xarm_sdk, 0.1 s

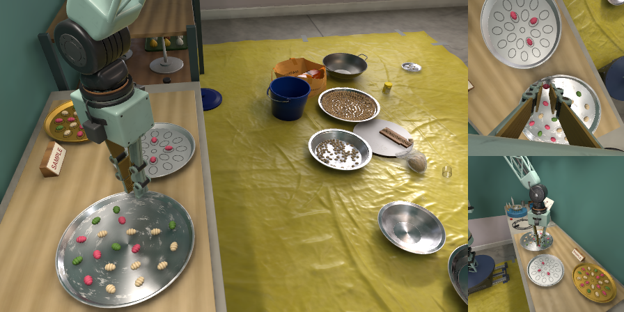R 505 697 77, 0 0 -100, -62 -78 0, 19. Camera -53 538 658, 73 -8 -68, -11 -99 0
arm.set_servo_cartesian([504.6, 697.4, 76.6, -179.9, -0.1, -38.3])
arm.set_gripper_position(93)

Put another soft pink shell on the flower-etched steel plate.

arm.set_servo_cartesian([540.9, 700.7, 83.8, -179.9, -0.2, -29.9])
